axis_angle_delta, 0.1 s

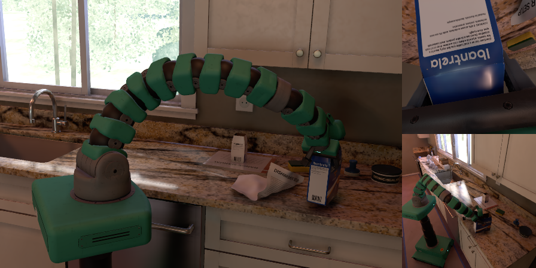R 759 -126 158, 60 37 -71, -53 85 0, 71. Camera -260 -1191 619, 44 86 -26, 89 -45 3

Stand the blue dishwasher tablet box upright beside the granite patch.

position: -1.3 0.1 -0.1; rotation: -0.06 -0.09 0.99 8.3; gripper: 6.1
